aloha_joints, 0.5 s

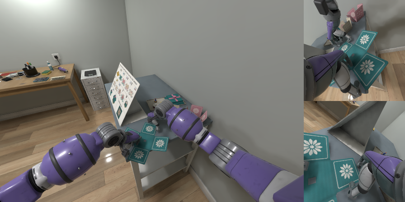R joints 61 27 -34 81 30 -69 17, 595 -190 4, -11 -3 -99, 98 15 -11, 34, tips 16 14 109, 15 82 110, 6 44 74, -10 40 66. L joints 78 22 -74 90 49 -59 11, 490 -39 4, -6 9 -99, -59 80 11, 33, tips 16 -14 110, 15 -80 110, 6 -44 74, -10 -40 66. Torso joints 427. Base. Camera 169 -29 544, 76 -27 -60, -34 -94 0
[1.355, 0.382, -1.296, 1.576, 0.851, -1.037, 0.199, 0.34, 0.016, -0.014, 0.110, 0.015, -0.080, 0.110, 0.006, -0.044, 0.074, -0.010, -0.040, 0.066, 1.064, 0.471, -0.588, 1.411, 0.525, -1.210, 0.301, 0.36, 0.016, 0.014, 0.109, 0.015, 0.082, 0.110, 0.006, 0.044, 0.074, -0.010, 0.040, 0.066, 0.427, 0.000, 0.000, 0.000]

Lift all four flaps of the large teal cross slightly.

[1.355, 0.373, -1.303, 1.560, 0.853, -1.042, 0.195, 0.40, 0.016, -0.014, 0.110, 0.013, -0.091, 0.113, 0.006, -0.044, 0.074, -0.010, -0.040, 0.066, 1.075, 0.494, -0.572, 1.533, 0.540, -1.324, 0.340, 0.34, 0.016, 0.014, 0.109, 0.016, 0.078, 0.111, 0.006, 0.044, 0.074, -0.010, 0.040, 0.066, 0.427, 0.000, 0.000, 0.000]
